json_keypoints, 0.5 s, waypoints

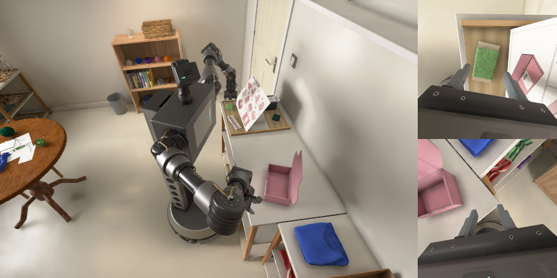R 466 -213 164, 43 10 -90, 0 -99 -11, 44. L 61 701 74, -5 17 -99, 97 26 0, 74. Base. Camera 476 -693 1127, -29 63 -72, 93 37 -5
{"right": {"points": [415.0, -224.2, 271.5, 466.1, -180.7, 166.9, 466.0, -244.8, 160.1]}, "left": {"points": [66.9, 681.0, 192.0, 106.9, 713.2, 73.7, 15.8, 688.5, 73.8]}, "base": [0.0, 0.0, 0.000]}

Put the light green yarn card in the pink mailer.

{"right": {"points": [415.1, -224.5, 271.4, 466.2, -181.0, 166.8, 466.2, -245.1, 160.0]}, "left": {"points": [63.7, 677.8, 142.4, 101.6, 712.8, 24.2, 11.8, 683.6, 24.5]}}
